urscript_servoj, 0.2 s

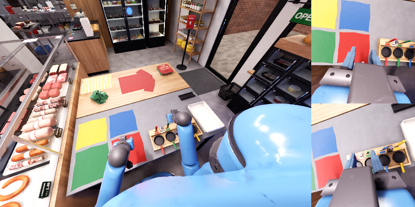R joints 9 -12 143 1 -93 -1, 438 -271 324, 61 -8 -79, -14 -99 0, 43. L joints -41 -12 144 -19 -99 25, 377 50 319, 58 -8 -81, -13 -99 0, 43. Torso joints 816. Base. Camera 102 -29 938, 60 -23 -77, -36 -93 0
servoj([0.1600, -0.2060, 2.5014, 0.0136, -1.6319, -0.0194]) # right
rq_move(138) # right
servoj([-0.7224, -0.2152, 2.5051, -0.3352, -1.7320, 0.4391]) # left
rq_move(137) # left
set_torso([0.816])
set_base([0.000, 0.000, 0.0000])

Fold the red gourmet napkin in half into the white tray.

servoj([0.1540, -0.2063, 2.5041, 0.0094, -1.6343, -0.0157]) # right
servoj([-0.7190, -0.2190, 2.5086, -0.3330, -1.7302, 0.4375]) # left
set_base([0.000, 0.000, -0.0001])
